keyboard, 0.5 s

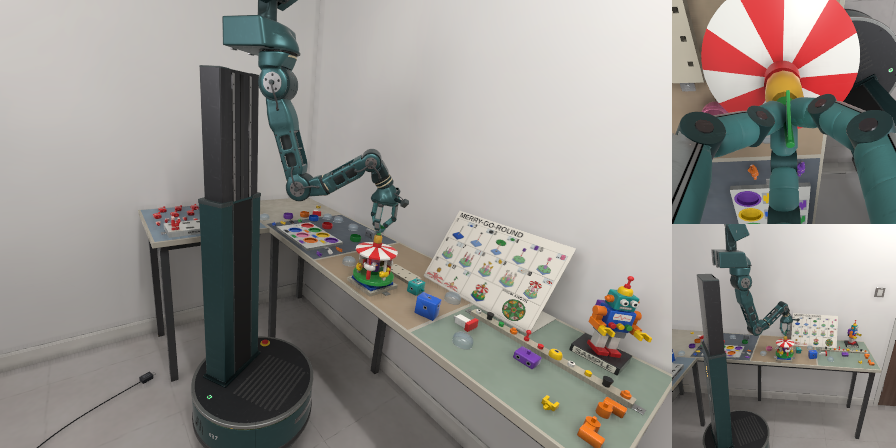R 188 370 1102, -5 100 0, -100 -5 -7, 0, tips 0 -6 151, 9 5 152, -6 4 152. Base. Camera 1391, 3 32 95, 100 -9 0

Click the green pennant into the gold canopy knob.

> d1 f13 z63 thumb 0 11 -16 index -10 -6 -25 middle 9 -6 -27
